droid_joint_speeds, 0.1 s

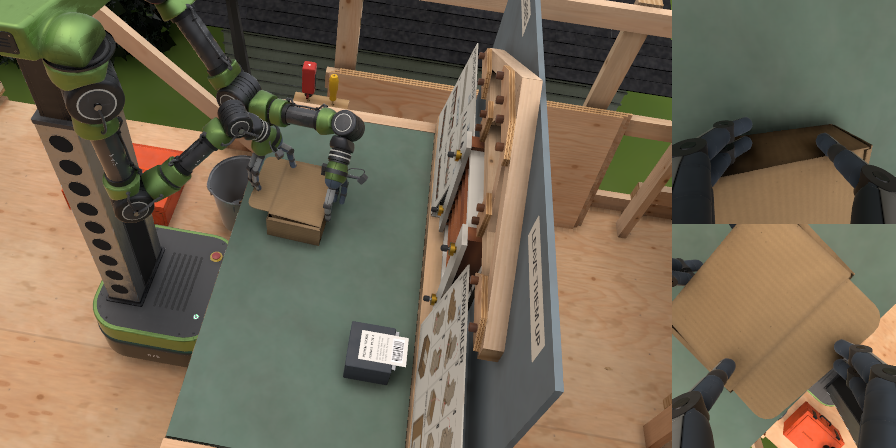R joints -35 -4 131 -1 -83 162, 427 -20 128, 20 -11 -97, -68 -74 -5, 108, tips 0 -63 146, 12 62 147, -12 62 147. L joints -17 29 75 52 -90 102, 605 -63 78, 2 -24 -97, -18 -95 23, 70, tips 0 44 146, 12 -43 147, -12 -43 147. Torso joints 662. Base. Camera 703 -1162 1472, -5 60 -80, 98 16 6

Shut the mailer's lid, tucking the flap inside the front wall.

[0.47, -0.30, 0.02, 0.82, 0.66, -0.17, 0.14, 0.000, 0.000, 0.000, 0.000, 0.000, 0.000, 0.000, 0.000, 0.000, 0.00, 0.00, 0.01, 0.00, 0.00, 0.00, 0.45, 0.000, 0.000, 0.000, 0.000, 0.000, 0.000, 0.000, 0.000, 0.000, 0.000, 0.000, 0.000, 0.00]
